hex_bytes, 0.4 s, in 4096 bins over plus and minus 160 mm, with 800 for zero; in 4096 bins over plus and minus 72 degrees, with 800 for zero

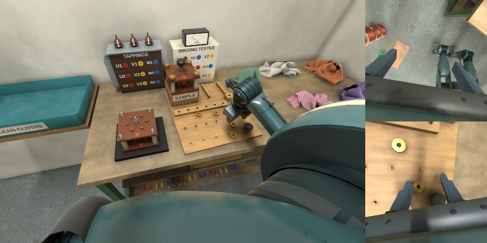R 218 447 442, 16 90 41, 79 -37 49, 54. L -468 200 1, 0 100 0, 87 0 50, 110. Base. Head -30 48. Camera 513, 0 74 67, 100 0 0

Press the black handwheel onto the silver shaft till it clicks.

6BD89D7DC90571B8F082E800800800800800800000800800800800800
